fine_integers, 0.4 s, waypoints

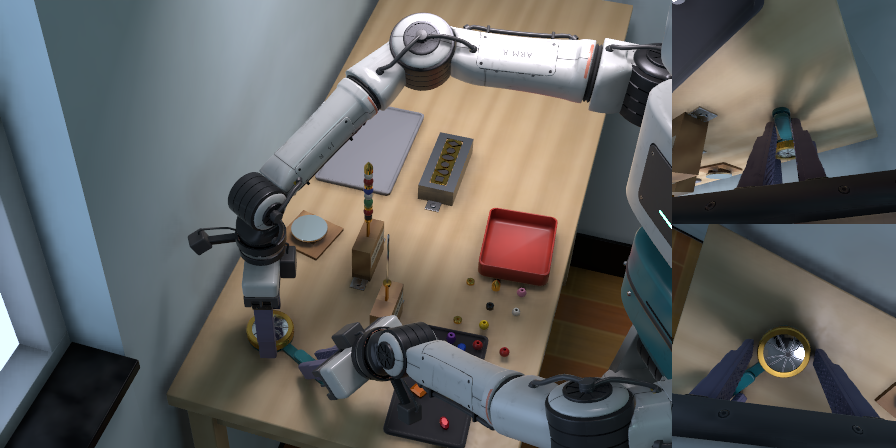R 580 -298 24, 0 0 -100, -32 -95 0, 82. L 535 -211 21, 31 -60 -74, 89 46 0, 21. Base. Camera 767 704 1279, -20 -67 -72, -95 30 -2
58028,-29799,2413,-30979,5090,39,8170,53484,-21141,2066,12821,21118,-4980,2076,0,0,0

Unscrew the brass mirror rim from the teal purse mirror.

58023,-29835,2420,-27008,15982,16,8170,53489,-21143,2081,12815,21123,-4965,0,-8,-3,1
